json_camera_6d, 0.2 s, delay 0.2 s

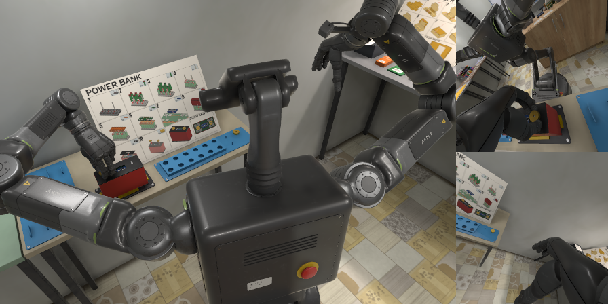R 272 -210 846, 2 74 67, -27 -65 72, 96, tips 15 -12 123, 21 106 124, 4 106 125, -13 107 122, -28 104 102. L -376 58 920, 3 74 68, -82 -37 44, 18, tips 18 -30 124, 24 -63 125, 6 -62 125, -10 -43 56, -22 -42 51. Base. Camera 761, -2 -74 -67
{"right": {"position": [0.272, -0.210, 0.846], "rotation": [-0.964, 0.192, -0.185, -0.266, -0.646, 0.716], "gripper": 0.096, "thumb": [0.015, -0.012, 0.123], "index": [0.021, 0.106, 0.124], "middle": [0.004, 0.106, 0.125], "ring": [-0.013, 0.107, 0.122], "little": [-0.028, 0.104, 0.102]}, "left": {"position": [-0.376, 0.058, 0.920], "rotation": [-0.577, 0.562, -0.593, -0.816, -0.374, 0.439], "gripper": 0.018, "thumb": [0.018, -0.030, 0.124], "index": [0.024, -0.063, 0.125], "middle": [0.006, -0.062, 0.125], "ring": [-0.010, -0.043, 0.056], "little": [-0.022, -0.042, 0.051]}, "base": [0.000, 0.000, 0.000]}

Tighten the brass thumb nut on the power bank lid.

{"right": {"position": [0.273, -0.209, 0.846], "rotation": [-0.964, 0.192, -0.185, -0.266, -0.646, 0.715], "gripper": 0.096, "thumb": [0.015, -0.012, 0.123], "index": [0.021, 0.106, 0.124], "middle": [0.004, 0.106, 0.125], "ring": [-0.013, 0.107, 0.122], "little": [-0.028, 0.104, 0.102]}, "left": {"position": [-0.375, 0.059, 0.921], "rotation": [-0.301, 0.647, -0.700, -0.954, -0.192, 0.232], "gripper": 0.025, "thumb": [0.016, -0.026, 0.124], "index": [0.024, -0.066, 0.125], "middle": [0.006, -0.066, 0.125], "ring": [-0.011, -0.043, 0.056], "little": [-0.022, -0.042, 0.051]}, "base": [0.000, 0.000, 0.000]}
